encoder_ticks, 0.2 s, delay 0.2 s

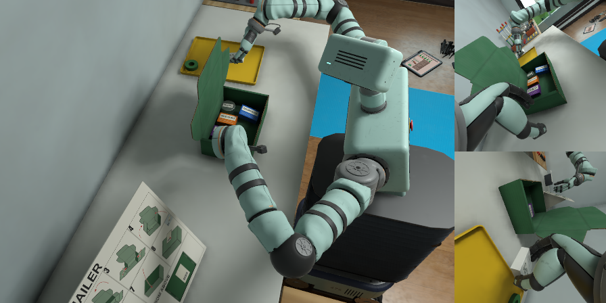R joints 66 88 -27 109 126 -68 -40, 585 -263 908, 52 -3 -85, 6 100 0, 37, tips 13 12 104, 18 60 105, 4 63 105. L joints 104 93 -61 119 144 -74 8, 477 186 942, -8 -4 -100, -41 91 0, 40, tips 13 -13 104, 17 -66 105, 3 -66 105. Torso joints 87. Base. Camera 326 817 1812, 16 -58 -80, -96 -27 1
2801,3046,1743,3291,3478,1273,1588,37,13,12,104,18,60,105,4,63,105,3231,3112,1354,3407,3686,1207,2138,40,13,-13,104,17,-66,105,3,-66,105,87,0,0,2048

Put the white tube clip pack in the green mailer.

2874,3062,1705,3491,3392,1291,1845,23,14,31,101,18,46,101,4,57,103,3232,3111,1354,3406,3685,1207,2138,40,12,-13,104,17,-66,105,3,-65,105,87,0,0,2048
